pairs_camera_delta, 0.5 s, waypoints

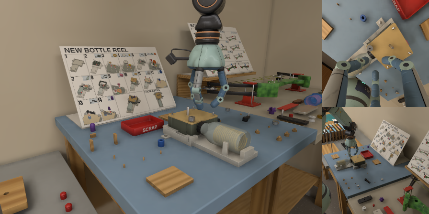R 116 -13 548, 0 97 26, 54 -22 81, 35, tips 0 -25 147, 22 13 146, -22 13 147. Base. Camera 243, -1 -97 -26

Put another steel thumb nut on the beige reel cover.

position x=+109 y=-7 z=+48 rotation rx=+0.0 ry=-46.7 rz=-12.8 grip=+1 thumb thumb_x=+0 thumb_y=+0 thumb_z=+0 index index_x=+0 index_y=+0 index_z=+0 middle middle_x=+0 middle_y=+0 middle_z=+0 | base forward=+0 left=+0 turn_left=+0.0
